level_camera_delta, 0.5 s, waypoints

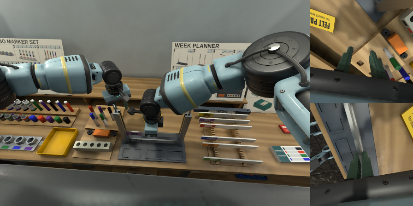R -11 523 286, 0 100 -1, 5 1 100, 5. L -166 485 402, 0 100 0, -88 0 -48, 37. Base. Head 4 48. Camera 627, 0 74 67, 100 0 0

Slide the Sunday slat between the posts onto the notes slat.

R500539500500500500495 L500500500 B500500500
